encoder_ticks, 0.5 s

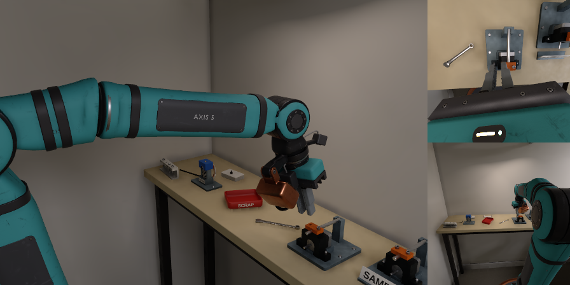R joints 56 -16 115 -3 64 161, 328 -416 105, 12 -27 -96, -59 -79 15, 12. Camera -504 -324 526, 94 13 -31, 13 -99 -1
2685,1867,3359,2010,2774,3876,12

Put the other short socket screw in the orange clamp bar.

2525,1814,3423,2047,2638,3583,16
